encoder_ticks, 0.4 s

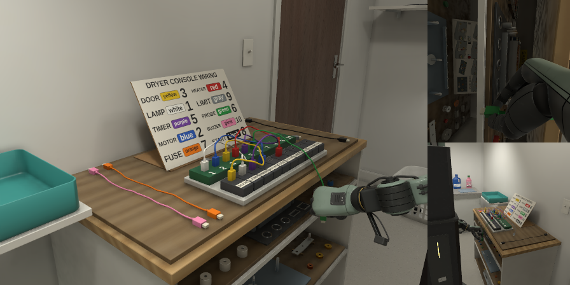R joints 46 -12 88 -65 -59 29, 179 -389 736, -68 -38 -63, 44 -90 6, 3, tips 19 39 148, 22 69 150, 8 53 77, -13 50 69. Torso joints 697. Base. Camera 1099 -77 1267, -74 -59 -32, -62 79 0
2574,1909,3054,1303,1376,2378,3,19,39,148,22,69,150,8,53,77,-13,50,69,697,0,0,2048

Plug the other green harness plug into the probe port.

2475,1911,3136,1348,1222,2325,0,24,73,135,28,38,135,8,54,75,-13,51,67,697,0,0,2048
